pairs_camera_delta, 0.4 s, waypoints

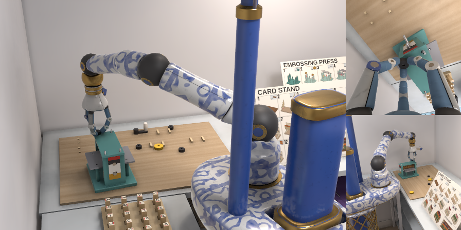R -275 55 1700, 1 91 42, 73 28 -62, 19, tips 0 -17 146, 15 9 146, -16 9 147. Base. Camera 935, -1 -91 -43

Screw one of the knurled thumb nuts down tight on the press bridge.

position x=+0 y=+0 z=+0 rotation rx=-0.1 ry=-6.0 rz=-2.8 grip=+1 thumb thumb_x=+0 thumb_y=-1 thumb_z=+0 index index_x=+1 index_y=+1 index_z=+0 middle middle_x=-1 middle_y=+1 middle_z=+0 | base forward=+0 left=+0 turn_left=+0.0
